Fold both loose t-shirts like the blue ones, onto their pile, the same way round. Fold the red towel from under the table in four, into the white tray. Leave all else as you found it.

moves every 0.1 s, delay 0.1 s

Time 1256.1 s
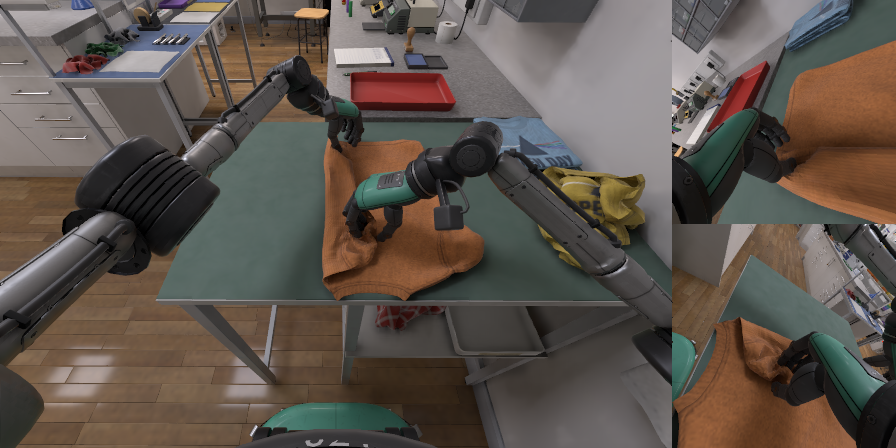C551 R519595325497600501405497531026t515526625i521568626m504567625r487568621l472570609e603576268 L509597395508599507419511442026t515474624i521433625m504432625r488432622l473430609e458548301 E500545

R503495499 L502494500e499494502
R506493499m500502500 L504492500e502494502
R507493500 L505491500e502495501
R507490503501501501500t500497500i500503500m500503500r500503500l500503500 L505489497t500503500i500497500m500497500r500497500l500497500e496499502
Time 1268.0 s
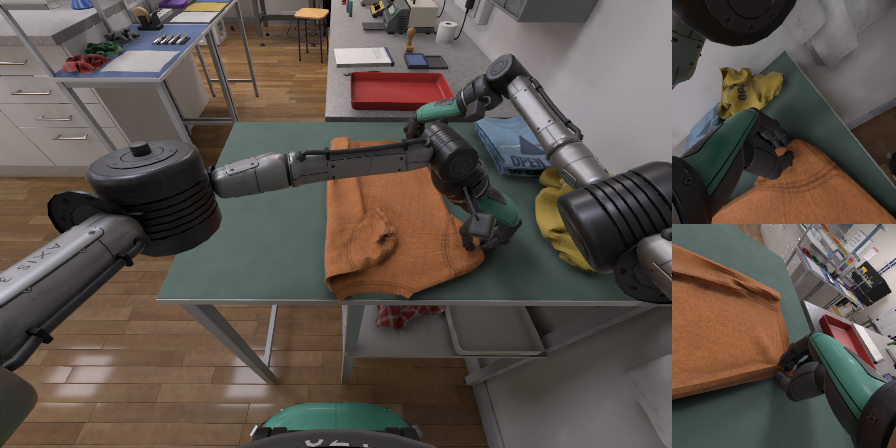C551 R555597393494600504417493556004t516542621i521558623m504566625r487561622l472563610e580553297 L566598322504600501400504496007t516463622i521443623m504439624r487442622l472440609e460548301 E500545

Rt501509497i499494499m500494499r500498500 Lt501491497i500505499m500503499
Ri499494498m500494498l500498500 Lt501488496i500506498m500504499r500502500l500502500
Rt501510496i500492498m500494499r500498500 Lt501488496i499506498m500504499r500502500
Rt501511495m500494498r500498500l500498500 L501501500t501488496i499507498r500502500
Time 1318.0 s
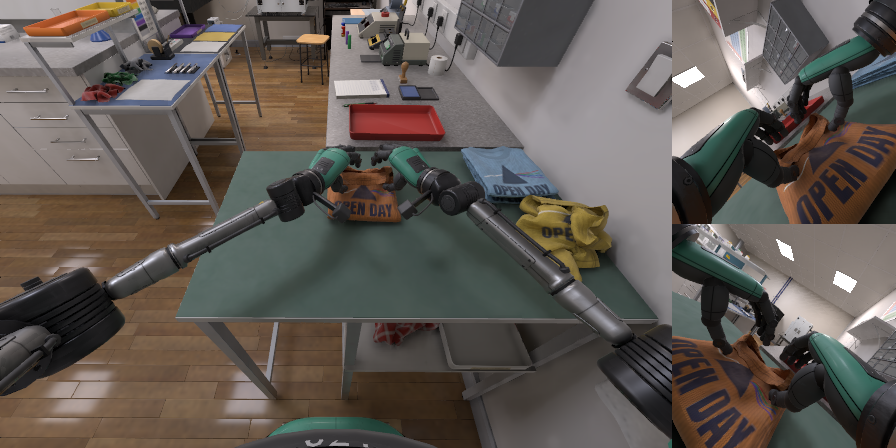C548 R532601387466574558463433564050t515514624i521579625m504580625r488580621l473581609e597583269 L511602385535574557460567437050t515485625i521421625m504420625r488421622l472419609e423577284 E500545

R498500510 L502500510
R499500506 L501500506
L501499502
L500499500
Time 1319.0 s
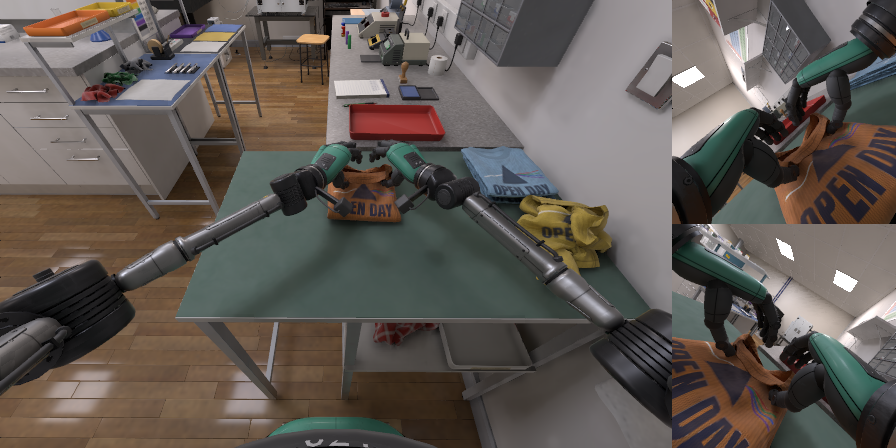C548 R531601390466574558463433564050t515514624i521579625m504580625r488580621l473581609e595581272 L512602388535574557460567437050t515485625i521421625m504420625r488421622l472419609e426575286 E500545

hold
hold
R499499504 L501498504
R499498508 L502497508
R499497511 L502497511
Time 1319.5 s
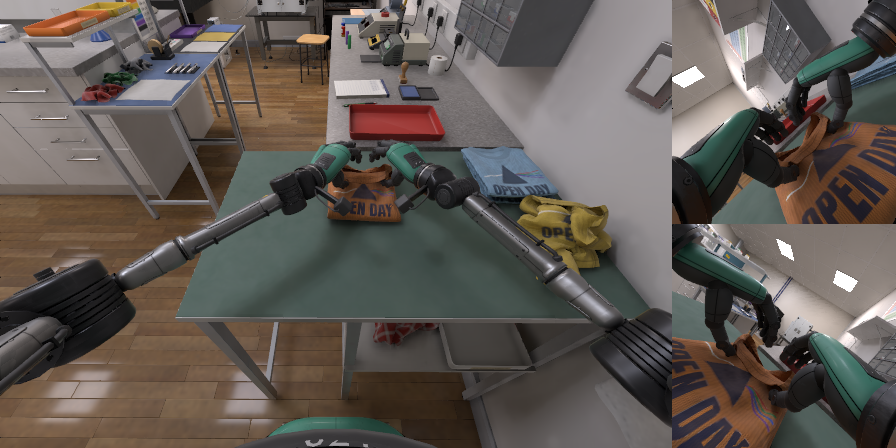C548 R531601391466574558463433564050t515514624i521579625m504580625r488580621l473581609e595581273 L512601389535574557460567437050t515485625i521421625m504420625r488421622l472419609e426575287 E500545

R499496511 L501498511
R499497509 L501497509
R500496508 L501496508
R500495507 L500495508
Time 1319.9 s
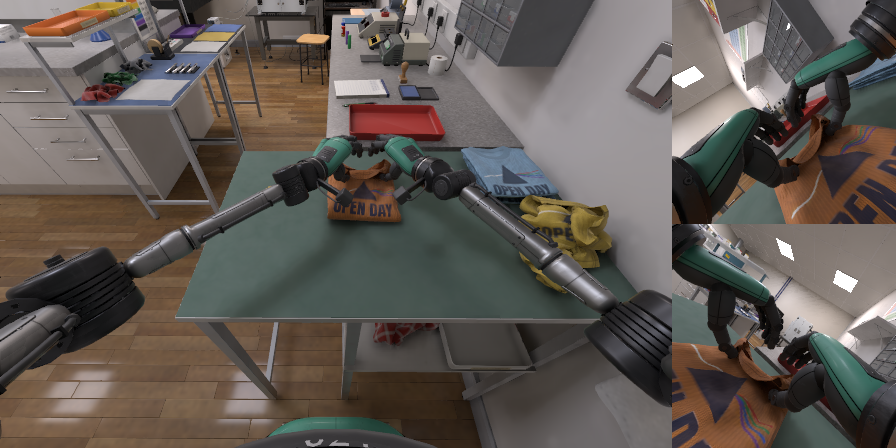C548 R530600396466574558463433564050t515514624i521579625m504580625r488580621l473581609e594577278 L512600394535574557460567437050t515485625i521421625m504420625r488421622l472419609e430572290 E500545

R500496507 L500496508
R499496508 L501497508
R499496508 L501496508
R499498508 L500497508
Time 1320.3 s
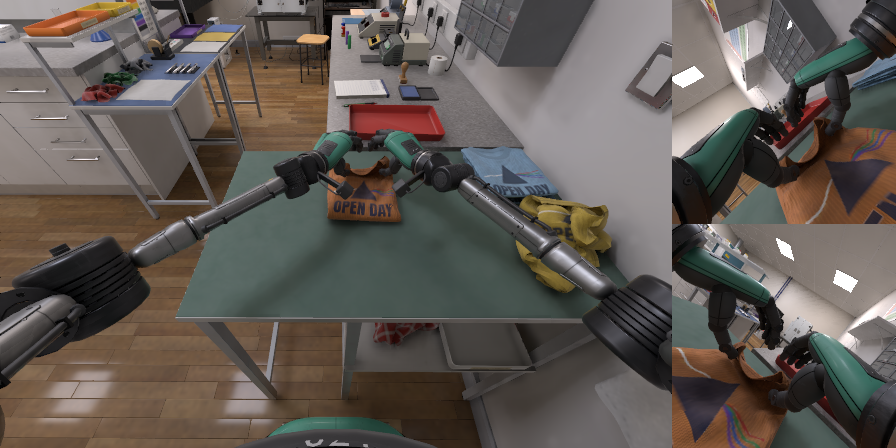C548 R530598399466574558463433564050t515514624i521579625m504580625r488580621l473581609e593574281 L513599398536574557461567437050t515485625i521421625m504420625r488421622l472419609e432570292 E500545

R500499508 L500499509
R500499508 L500500509
R500500509 L500500508
R501500509 L500500509
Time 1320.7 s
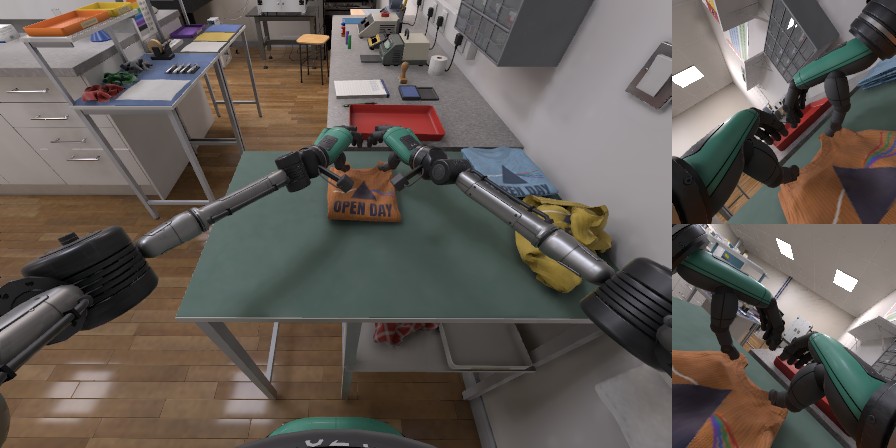C548 R530598402466574558463433564050t515514624i521579625m504580625r488580621l473581609e592571284 L513598401536574557461567437050t515485625i521421625m504420625r488421622l472419609e434568294 E500545

R501500509 L500500509
R501501509 L500501508
R500503508 L500502508
R500504508 L500503508
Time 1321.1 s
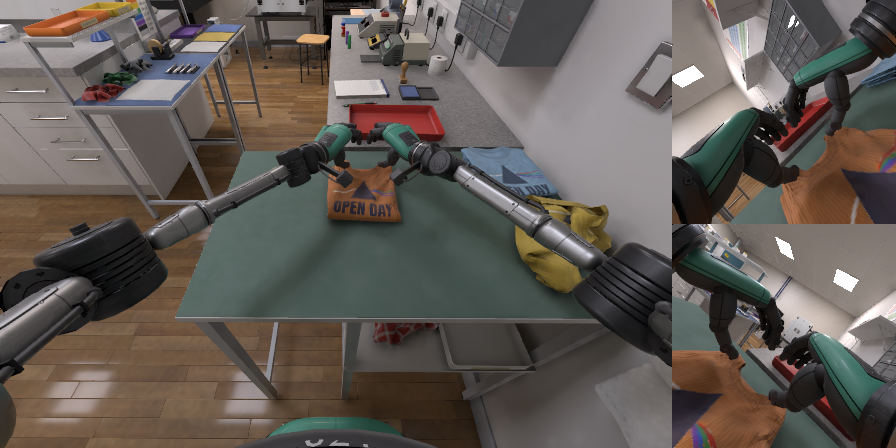C548 R530598406466574558463433564050t515514624i521579625m504580625r488580621l473581609e589569287 L513599405535574557461567437050t515485625i521421625m504420625r488421622l472419609e437566295 E500545

R500503508 L499503508
R500503508 L500503508
R500502507 L500502508
R502494505 L499494505
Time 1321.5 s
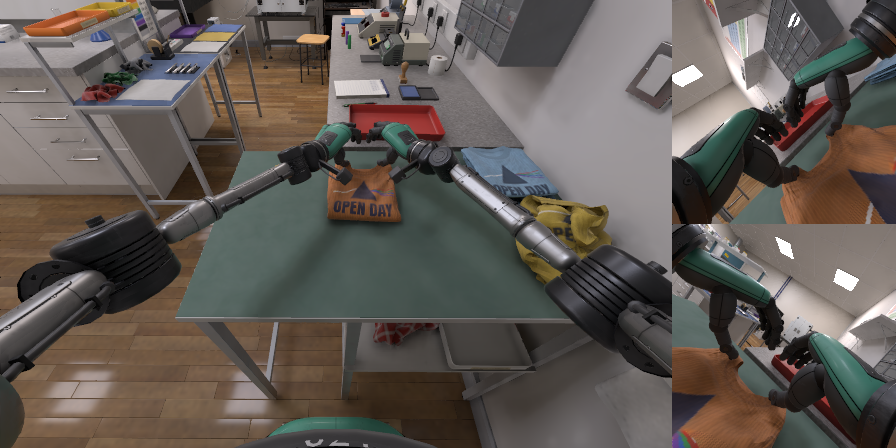C548 R530600410466574557463433564050t515514624i521579625m504580625r488580621l473581609e583572288 L512600409536574557461567437050t515485625i521421625m504420625r488421622l472419609e442565297 E500545

R504485503 L496485503
R505481501 L494481502
R505482501 L494483501
R504489501 L497489500
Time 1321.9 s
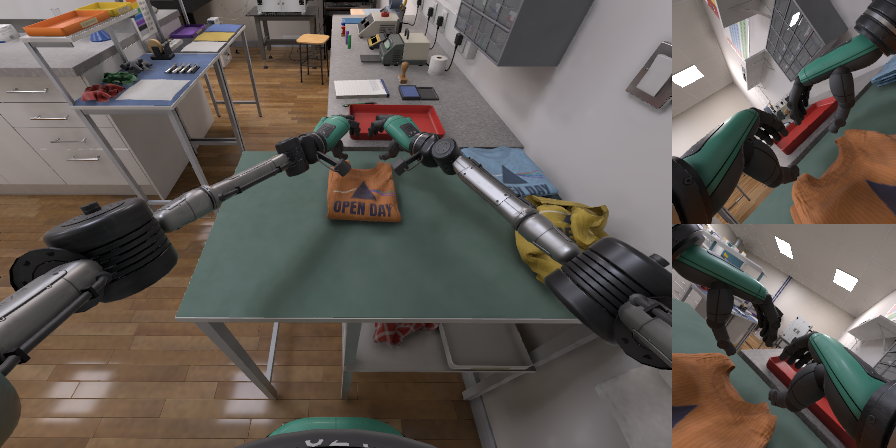C548 R531595412466574558463433564050t515514624i521579625m504580625r488580621l473581609e584569290 L511595411536574557461567437050t515485625i521421625m504420625r488421622l472419609e441561299 E500545

hold
hold
hold
R498493498497502498500 L499495497497499502500t500498500i500502500m500503500r500502500l500502500
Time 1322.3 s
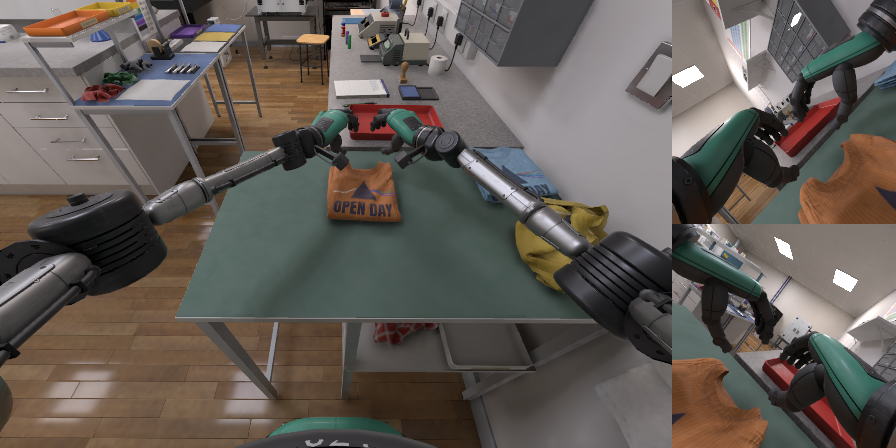C548 R532592412466574558463433564050t515514624i521579625m504580625r488580621l473581609e585567290 L510593411536574557461567437050t515485625i521421625m504420625r488421622l472419609e439559299 E500545

R496488497495503497500 L497491493494498504500t500495500m500501500
R498485497495504498500 L495490491493497504500t500498500m500502500
R495484495493504497500e504491502 L494490490491497505500
R495479496491506496500e501492504 L494487488489497506500e492449508
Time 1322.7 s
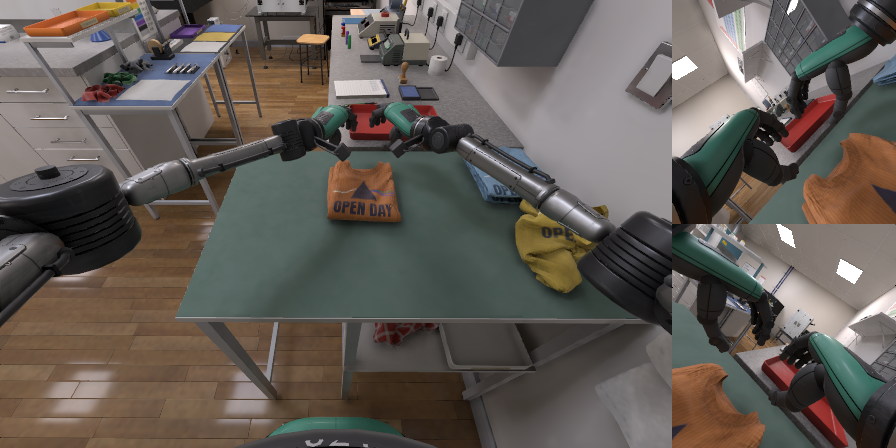C548 R531587410472581553463441572050t515514624i521579625m504580625r488580621l473581609e590560292 L509589407529582550460558429045t515483625i521423625m504423625r488422622l472420609e433547302 E500545

R496476496491507496500e497492505 L492485487488496507500e496445506
R495477496491506496500i500501500r500501500l500501500 L491487487487495508500
R495482496491506496500t500499500i500502500m500501500 L489490489489500507500
R494493495492506497500l500501500 L485495492493507505500
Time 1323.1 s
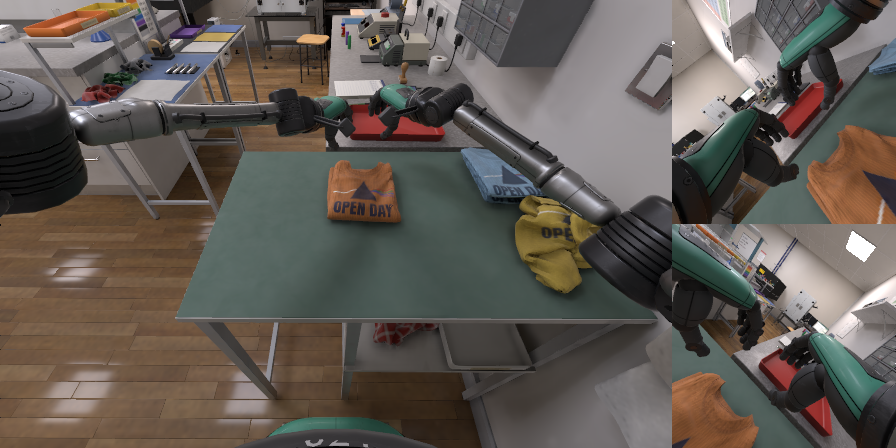C548 R529579409481588544467452581050t515514624i521579625m504580625r487580621l473582609e589557294 L505584402519591538459542419045t515483625i521423625m504423625r488423622l472420609e432530303 E500545

R494497495493505497500 L483497496495509504500e494485497
R494498496493504498500 L483497498496510503500
R493498496493504498500 L485497497496511502500
R493498496492505498500 L484496496495512503500
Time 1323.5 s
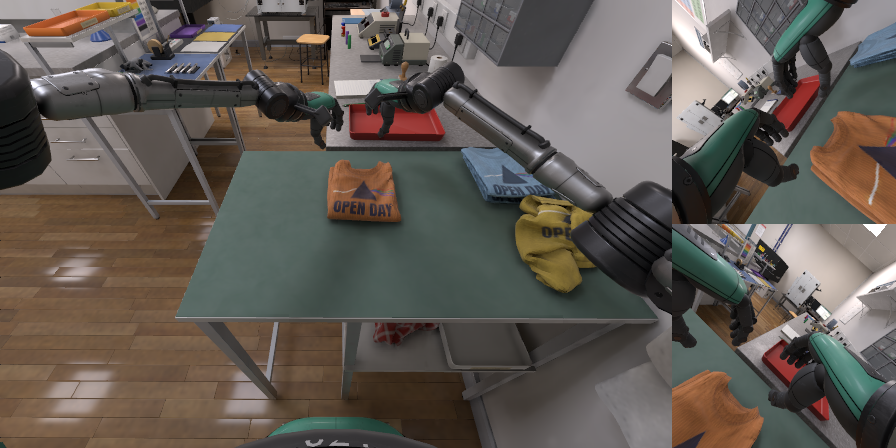C548 R527578406487593535472462588052t515514624i521580625m504580625r487580621l473582609e586554296 L498583400518594529446534423045t515483625i521423625m504423625r488423622l472420609e430523302 E500545

R494498495492506497500 L483497495495512503500
R494498495492506497500 L482497496496512503500
R494498495492505498500 L482497496496512504500
R494497496492505498500 L482497497496513504500
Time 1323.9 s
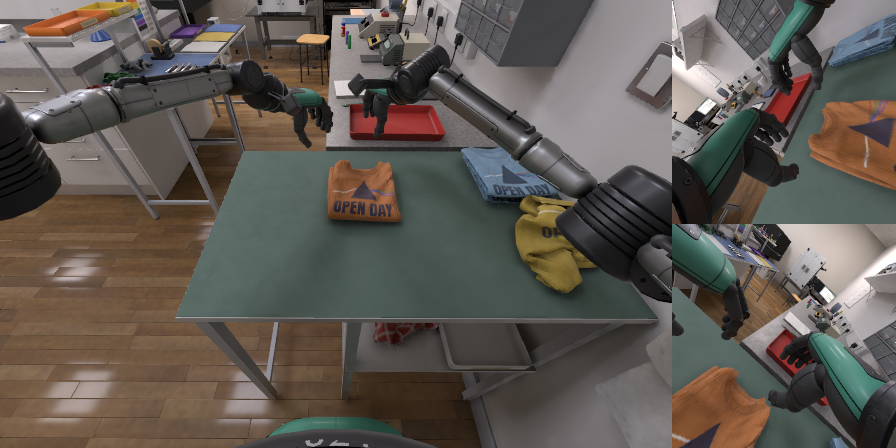C548 R524577403494597523479476595052t515514624i521580625m504581625r487580621l473582609e580551299 L489581398517597518430525433045t515483625i521423625m504423625r488423622l472420609e425532301 E500545

R495498496493505498500 L485498497496511503500
L492499498498506501500
L498499499
hold
